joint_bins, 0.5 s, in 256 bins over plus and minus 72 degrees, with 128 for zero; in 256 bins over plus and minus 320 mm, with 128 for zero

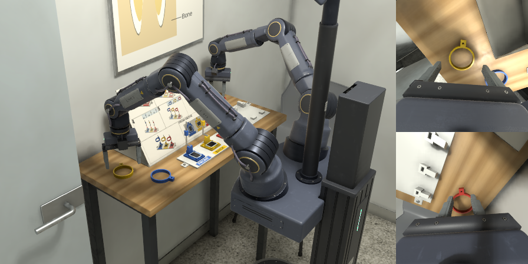R joints 14 50 10 63 -30 68 -119, 600 -320 911, 0 0 -100, 85 53 0, 42. L joints 9 37 -6 84 -19 55 -37, 521 338 911, 0 0 -100, -55 -83 0, 100. Torso joints 522. Base. Camera -602 1306 1868, 55 -68 -50, -78 -63 0

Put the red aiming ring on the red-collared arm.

128 128 128 128 128 128 128 97 128 128 128 128 128 128 128 232 128 128 128 128
